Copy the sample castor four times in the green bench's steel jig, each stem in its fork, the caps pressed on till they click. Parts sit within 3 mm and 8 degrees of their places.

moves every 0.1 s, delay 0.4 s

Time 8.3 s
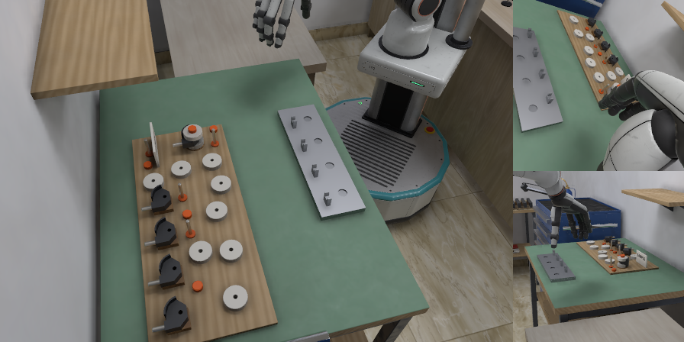C550 R526653505500600500444500417136t521485675i530648677m506649678r482650673l460647646e637576568

hold
Ri499500500m500498500
Ri497500500m500473498r500485502l500497502
Ri494500500m501437479r501441491l502469509
Ri493500499m502425446r502418458l509424494
Rm503449441r503434425l510416453
Rm502481461r502473443l505453435
R500500500r501495474l502490452
Rm500499491r501500496l500501485
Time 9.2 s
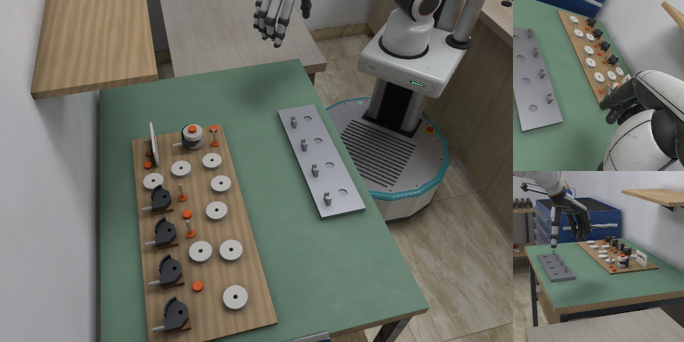C550 R526653505500600500444500417125t521485675i526649677m506613672r482622673l461636651e637576568

Ri500501500m500500493r501500493l501500494
R497502497t500506501i500496500r500501494
R492507491t500511501i500490500
R486513483500501500500t500513501i500488500
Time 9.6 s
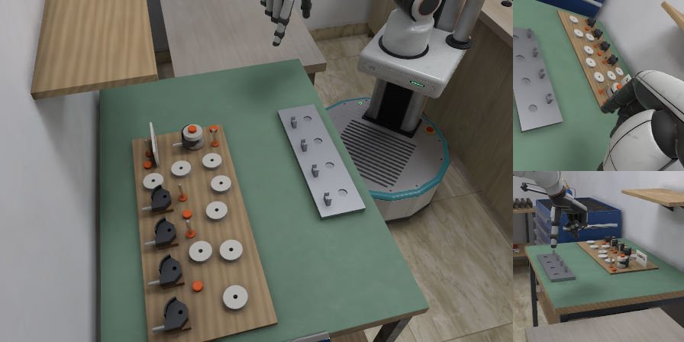C550 R526653505500600500444500417097t521484675i522643678m509562612r485557601l469555591e637576568

R480518476499501501500t500513500i500489500
R475522470498501502500t500513500i500488500
R471524466498502502500t500512500i500489500
R469523463498503502500t500512500i500489500
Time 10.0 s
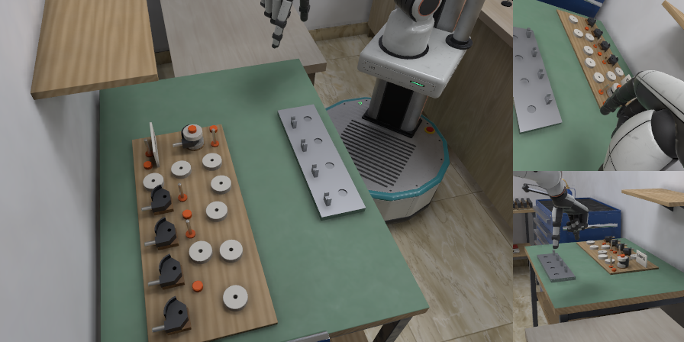C550 R525654504500600500444500417091t522489676i522640678m509562605r486557595l470555585e634576568

R468521463497503502500t500511500i500488493
R467520462497503503500t500509497i500488487
R467518461497503503500t500509492i502489480
R467515460497503503500t501510485i502490486
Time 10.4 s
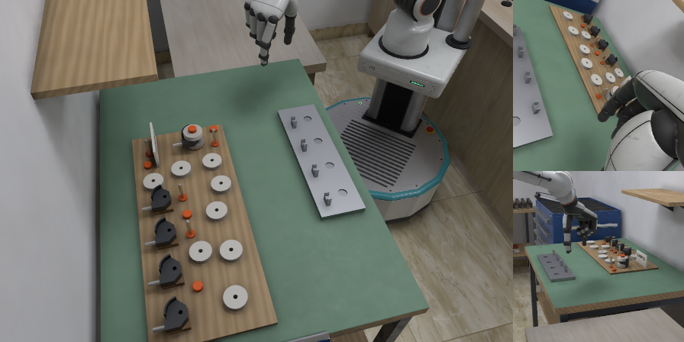C550 R513663491500600499442499419062t522508677i522621678m509562605r486557594l470555585e620577562

R466513460496503503500t500507487i501490493
R466510460t500504491i501490499
R466508460497502503500t501507492i501495500
R468506462497503504500t502511495i501495500
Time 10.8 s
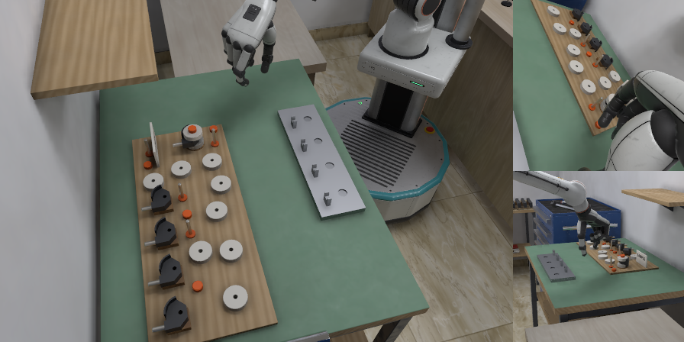C550 R500672477499600498439497421042t522520675i522605667m509562605r486557594l470555585e603581552

R473505468i500496500
R480504476t501507499i500496500
R487506484498501502500t500502500
R493505491t500502500
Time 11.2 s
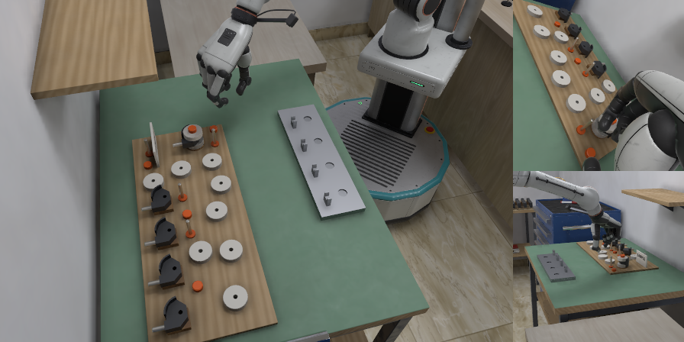C550 R482678457497600495436494423024t523532658i525592657m509562605r486557594l470555585e588591541

Rt500502500
R500499500t500500499
Rt501503498i501496498m500500499r500500498l500500499
Rt500503500i500499500m500500501r500500499l500501500
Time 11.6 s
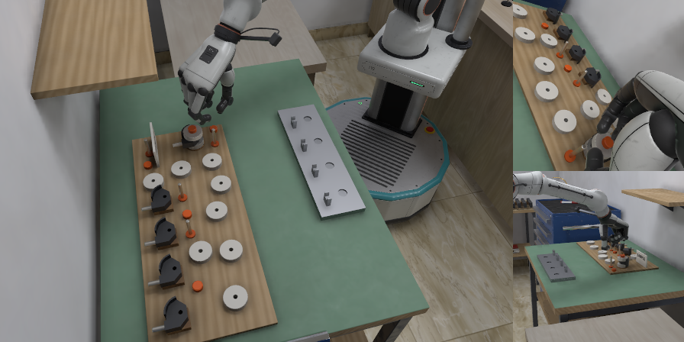C550 R473681447495600494435492425012t524542655i525588657m509562605r486557594l470555585e579600534

Rt500503500i500498499m500500499l500500499
Rt500501501i500501501m500500501r500500501l500500501
R501498501i500501500
hold
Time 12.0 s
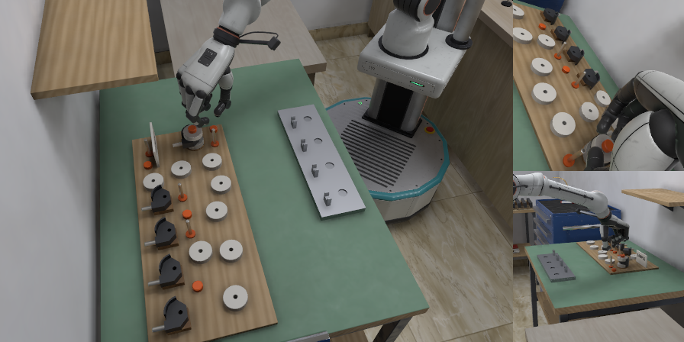C550 R472682446494600493435491425010t524543654i525587656m509562605r486557594l470555584e579600533

hold
hold
R502507501
R503515501
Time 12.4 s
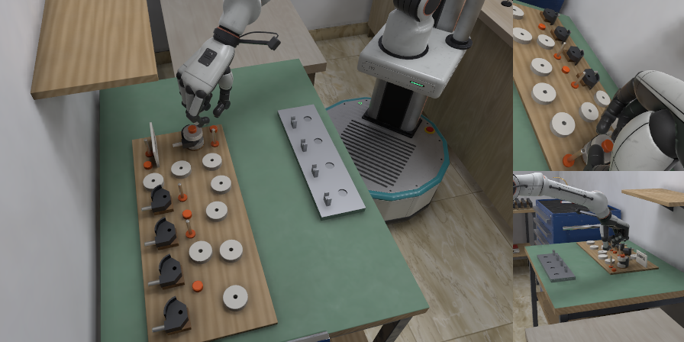C550 R472681446494600493435490425007t525546655i525587657m509561605r486557594l469556585e579600533

R502523500
R501524500
R501522501
R501515501
R501508501
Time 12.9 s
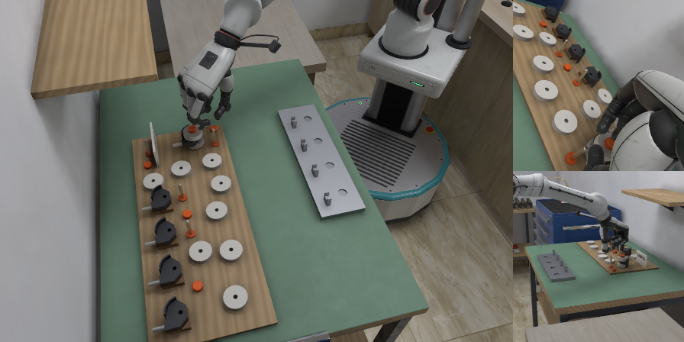C550 R472684446494600493435490425007t525546655i525587656m509562605r486557594l469556585e579600533

hold
hold
hold
R500498500t500503500i500497500
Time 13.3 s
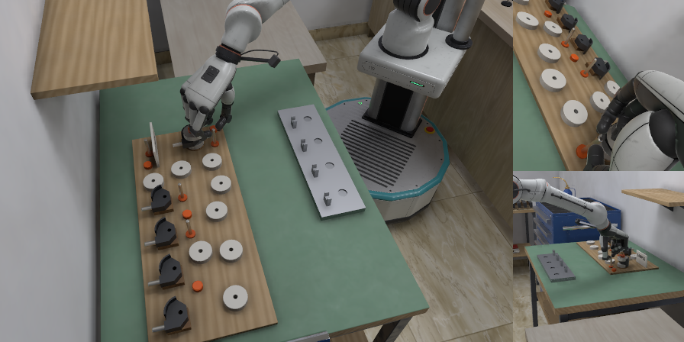C550 R472694446494600493435490425007t525546655i525587656m509562605r486557594l469556585e577602532

Rt500505500i500495500
hold
Rt500503500i501495500
Rt500503500
Ri500497500
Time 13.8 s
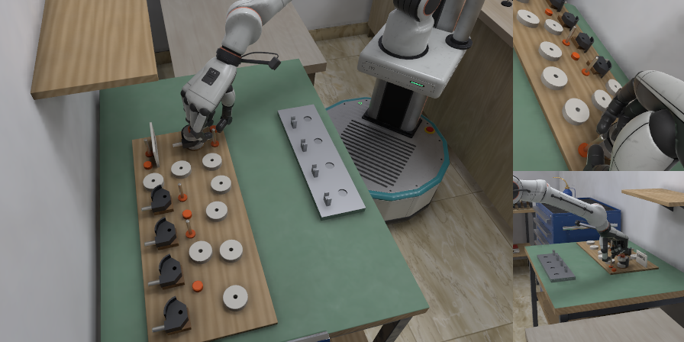C550 R472695446494600493435490425006t525547655i525587656m509562605r486557594l469556585e577603532

Rt500500499i500498499r500500499l501500499
Rt500503498i500495498m500500497r500501497l501500497
Rt500505497i501493497m500499495r500500496l501501496
R501497501t500503499i500497499r500500496l501501496
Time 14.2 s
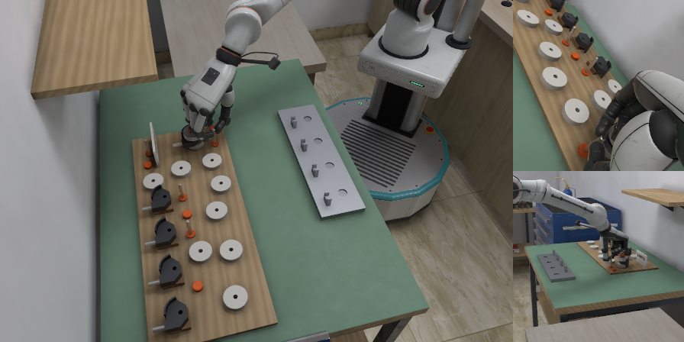C550 R472695445494600493435490425000t525552655i526581657m509561605r486557594l469556585e577603532

R501491501i500498499m500500495r500500496l501501496
R501483501m500500495r500500496l500501497
R503474501500501500500i500498499m500500496r500501496l500500497
R508468503500502500500m500501496r500501496l500501497
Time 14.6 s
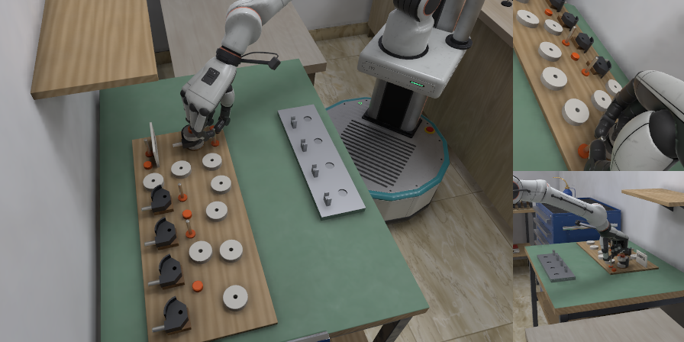C550 R472695445494600493435490425000t524553654i526578656m509561602r486557591l470556582e577603532

R521465507500504500500t500502499
R533469512500506500500m500501499r499502499
R542479516500508500500
R546491517501509500500
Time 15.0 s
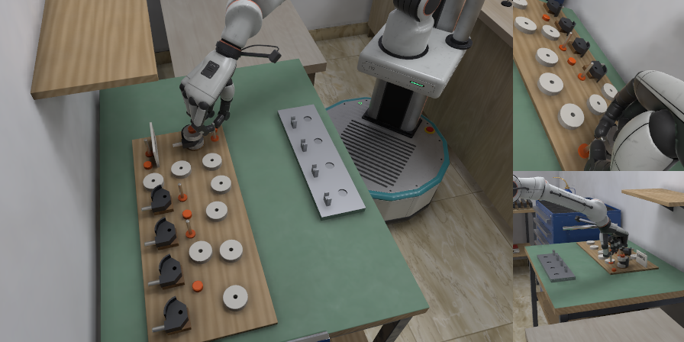C550 R473689446494600493434490425000t524553654i526578656m509561596r486557586l470557578e578601533

R548498517501509499500
R549499517501509499500
R550499518502509499500
R549499518502509499500
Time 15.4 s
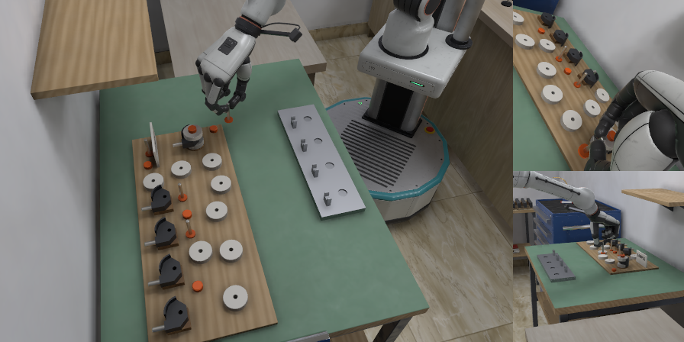C550 R485676450492599492428489432000t524553654i526578656m509562594r486559584l470558575e592589539

R549500518502509499500
R548502518502509499500i500498500m500500501l501499501
R547507517501508499500
R543513516501507499500t501502499r500500501
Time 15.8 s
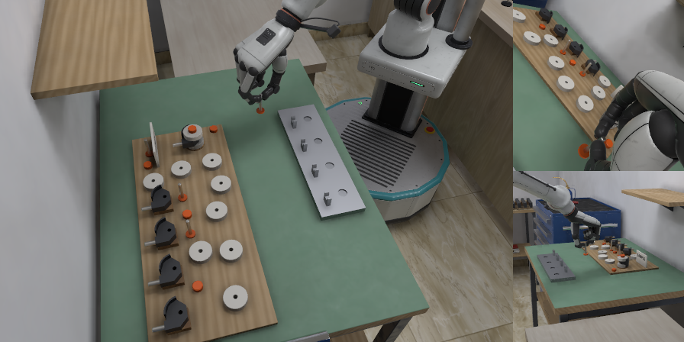C550 R506676457491599493419489443000t524553654i526578656m509562594r486559584l469558575e609580548

R533521512502506498500t501502500i500498499m500500501l500500501
R523525508502504498500t500501500i500499499m500500502r500499502l500500502
R513524505501502498500t500501500m500500503r500499502l501499502
R506519503501501499500m500500504r500499503l501499503
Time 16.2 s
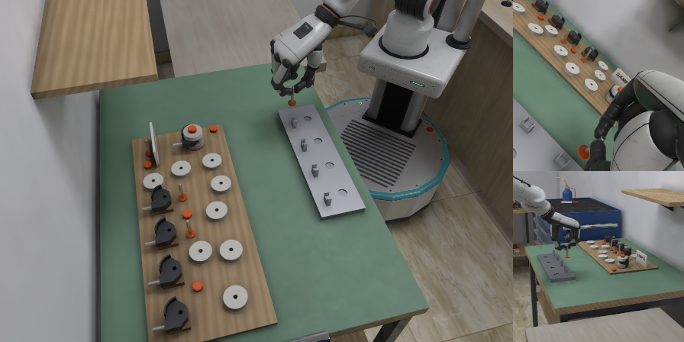C550 R526677464490599494412488454000t524553654i526578657m509562595r486559584l470557576e623577558

R501510501i500499500m499500504r500499503
R500503500l500500502
Rm500500502r500500502
Rm500500502l501500501
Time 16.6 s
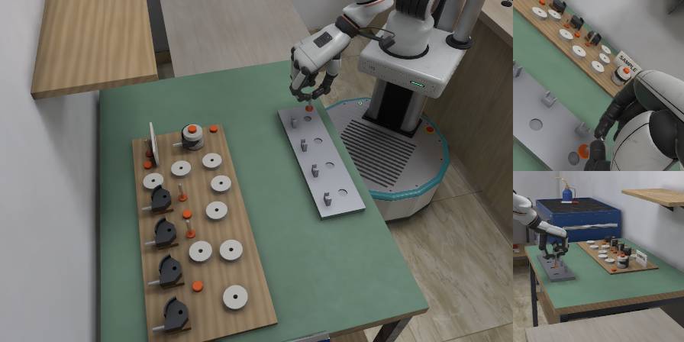C550 R537686468490599496409489460000t524553654i526579657m509562596r486558586l469557578e626576561

R500500501t501500500l501500501
R499504500m500501502r500500501l501500501
R498508500l500500501
R498510500t499500500r500500501
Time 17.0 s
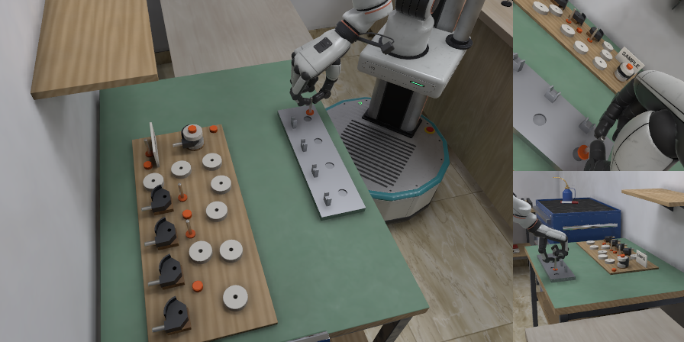C550 R537689468491600496409490461000t524553655i526579657m509561600r486558589l469556581e625576559

R499508500m500500501l500500501
R499507501
R498506501r500499501
R499504501
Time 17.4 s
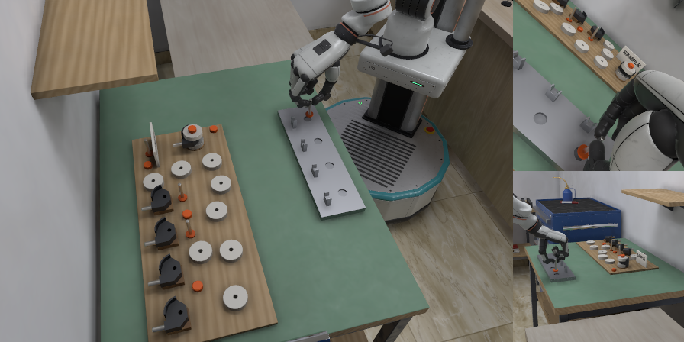C550 R537691468491600497409490461000t525552655i526579657m509562602r486558591l470556582e624577558

Rm500500501
R501500501
hold
hold
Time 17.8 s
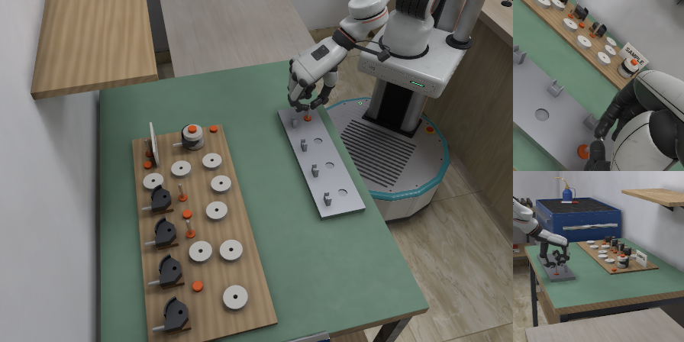C550 R536694468491600497409490461000t524552655i526579657m509562603r486558592l470556583e623577556

hold
R500500500i500499500
R500501500i500499500
Rt500499500i500501500
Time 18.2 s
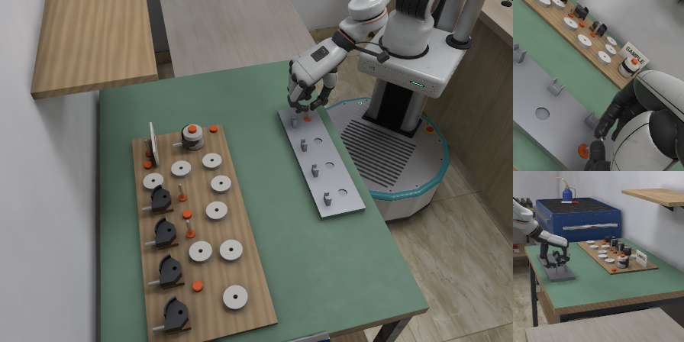C550 R536695468491600496409490461000t524552655i526579657m509561603r486557592l470556583e622577556

R500500501t500498500i500502500
Rt500497500i500503500
R500498501t500494500i499507500
R500491501i499507500m500500501r500500501l500500501
R500483501
R499473501r500500501
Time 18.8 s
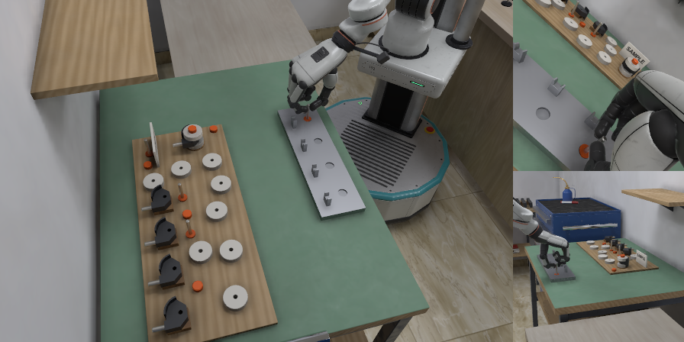C550 R536695468491600497409490461000t524551655i526580657m509562604r486557592l470556583e622577556

R498467503i500501499m499500501l501499501
R490466512i500500499
R481470523
R473479532
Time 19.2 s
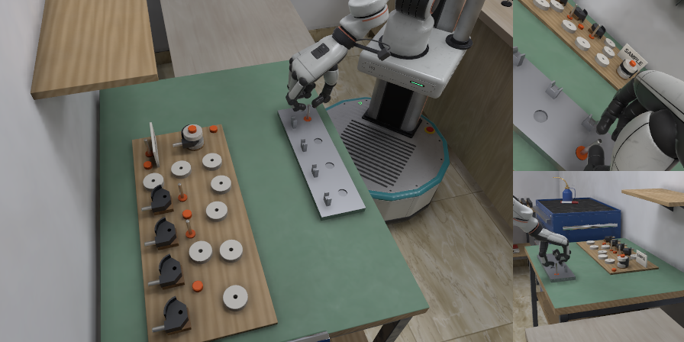C550 R536692468491600496409490461007t524546655i525587657m509562604r486557593l469556584e624577558

R469490536
R467496538
R467498539
R469499537500501501500
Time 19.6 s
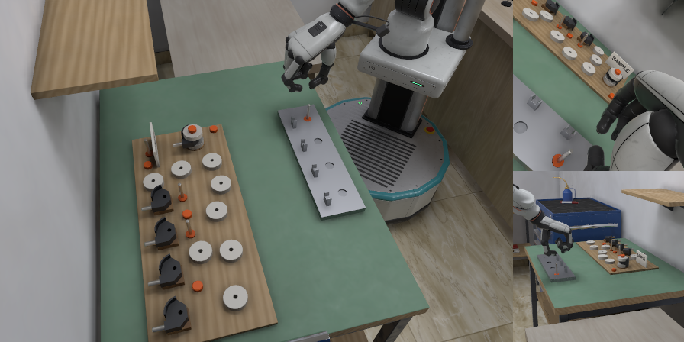C550 R532678473491600496409490461008t524545655i525588656m509562605r486557594l470555585e629576564

R471500535
R475500532
R478499527
R484500520
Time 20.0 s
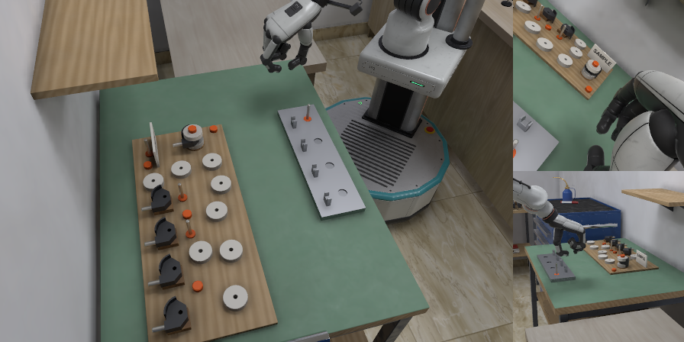C550 R518675489492600496409491460008t524545655i525588656m509562605r486557594l470555585e630576566

R488500515
R494499508
R499499503
hold
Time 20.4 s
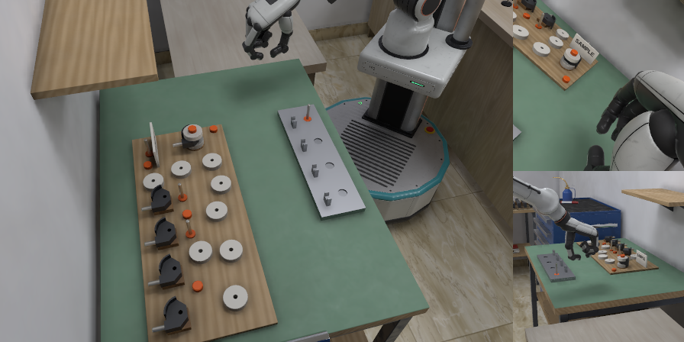C550 R507675503491600495409490461008t524545655i525588656m509562605r486557594l470555585e627576565

hold
hold
B503502500
B508506500
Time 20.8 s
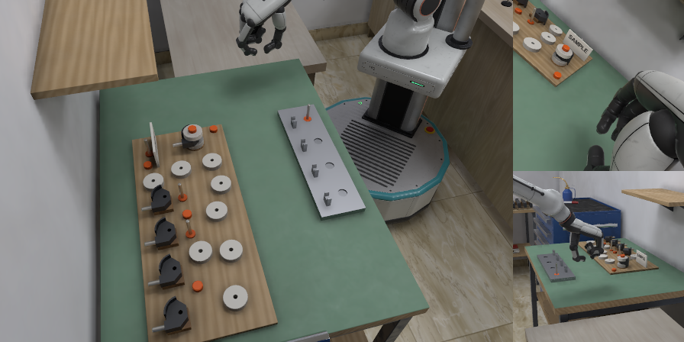C550 R504675507491600496408490461008t524545655i525588656m509562605r486557594l470555585e626576564

B514510500
B519515500
B524519500
B529522500
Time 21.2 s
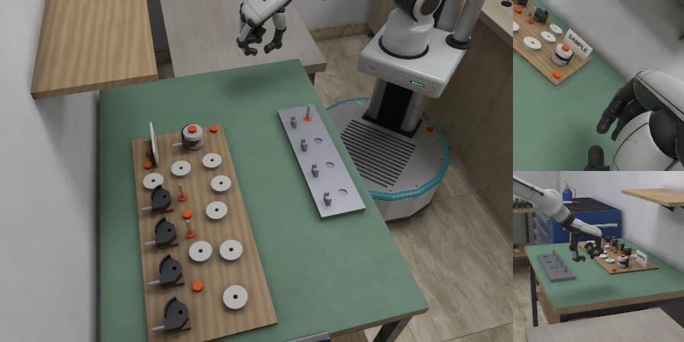C550 R504675507491600496408490461008t524545655i525588656m509562605r486557594l470555585e626576564

B533525500
B538529500
B543533500
B547536501
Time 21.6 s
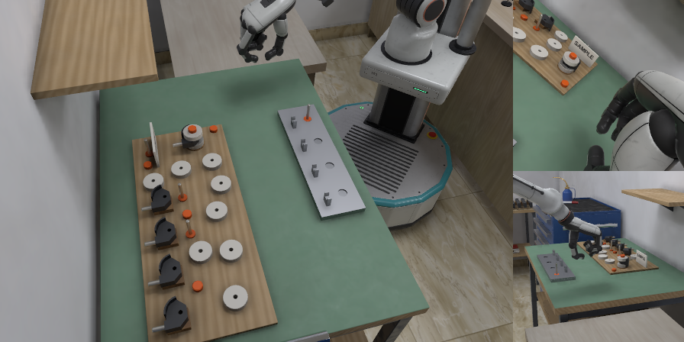C550 R505675497491600496408490461008t524545655i525588656m509562605r486557594l470555585e627576554

B549538501
B551539500
B554541500
B556542500
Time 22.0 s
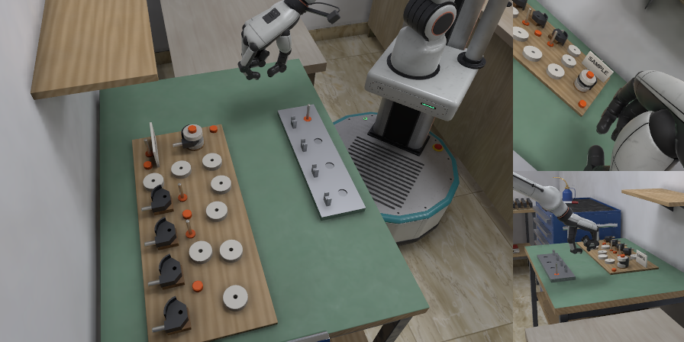C550 R506675476491600496408490461008t524545655i525588656m509562605r486557594l470555585e628576534

B557543500
B557543500
B557544500
B556543500
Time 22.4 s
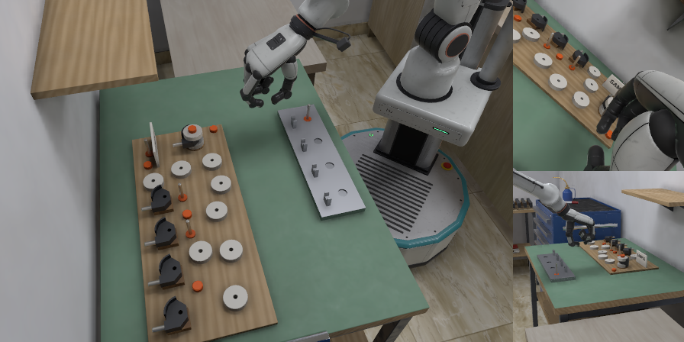C550 R508675448491600496409490461008t524545655i525588656m509562605r486557594l470555585e630576505

B556543500
B554541501
B552540501
B549537500
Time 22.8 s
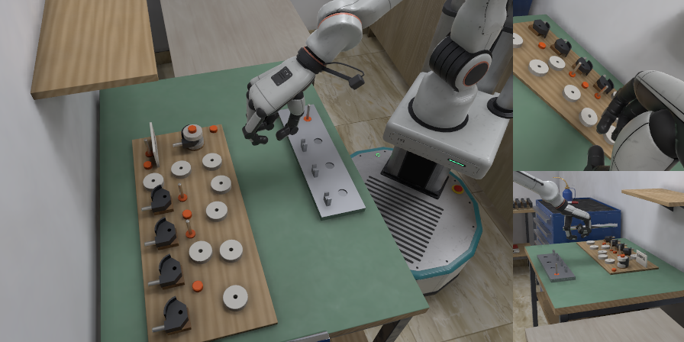C550 R509675417491600496409490461008t524545655i525588656m509562605r486557594l470555585e631576474

B546534500
B542532500
B539530500
B534526500
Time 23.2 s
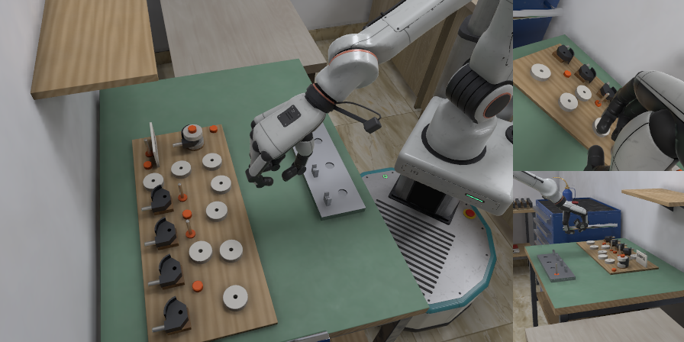C550 R511675390491600496409490461008t524545655i525588656m509562605r486557594l470555585e633576444

B529522500
B524518500
B519514500
B513510500
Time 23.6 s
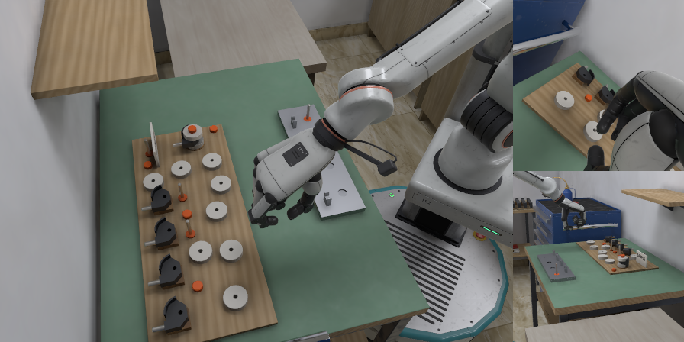C550 R513675363491600496409490461008t524545655i525588656m509562605r486557594l470555585e634576421

B508506500
hold
hold
hold
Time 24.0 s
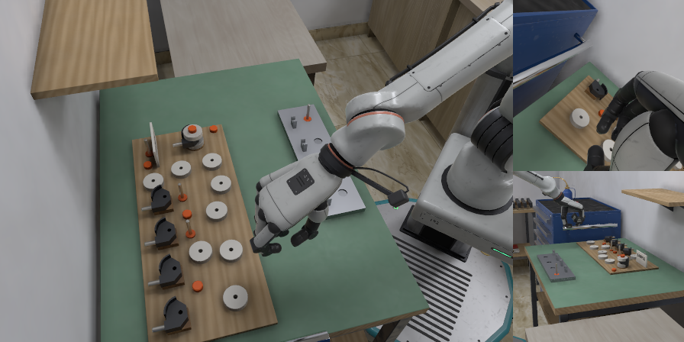C550 R513675349491600496409490461008t524545655i525588656m509562605r486557594l470555585e635576407

hold
R493502504
R484505509500498500500
R475509515500497500500
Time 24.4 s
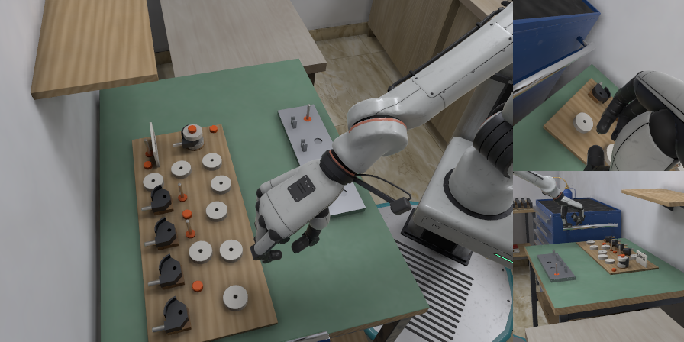C550 R513675347491600496409490461008t524545655i525588656m509562605r486557594l470555585e635576404

R468511518500495500500
R463511521500494500500
R460510523500493501500
R457509524499492501500
